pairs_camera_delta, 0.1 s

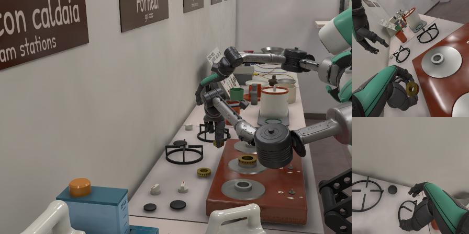R 133 -55 1712, 3 96 29, -78 -16 60, 71, tips 15 3 124, 24 90 125, 6 90 125, -10 41 66, -21 39 59. L 156 91 1540, 2 95 30, -13 30 -94, 33, tips 16 -22 124, 24 -70 125, 6 -70 125, -10 -41 57, -22 -41 51. Base. Camera 644, -3 -96 -29

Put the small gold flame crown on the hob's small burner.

R: position x=+0 y=+0 z=+0 thumb thumb_x=+0 thumb_y=+0 thumb_z=+0 index index_x=+0 index_y=+1 index_z=+0 middle middle_x=+0 middle_y=+0 middle_z=+0 ring ring_x=+0 ring_y=+0 ring_z=+0 little little_x=+0 little_y=+0 little_z=+0 | L: position x=+51 y=-19 z=+8 rotation rx=+0.2 ry=+8.3 rz=+2.0 grip=-14 thumb thumb_x=+2 thumb_y=-16 thumb_z=-4 index index_x=-1 index_y=+9 index_z=-2 middle middle_x=+0 middle_y=+8 middle_z=-2 ring ring_x=-1 ring_y=-1 ring_z=-1 little little_x=+0 little_y=+0 little_z=+0 | base forward=+0 left=+0 turn_left=+0.0
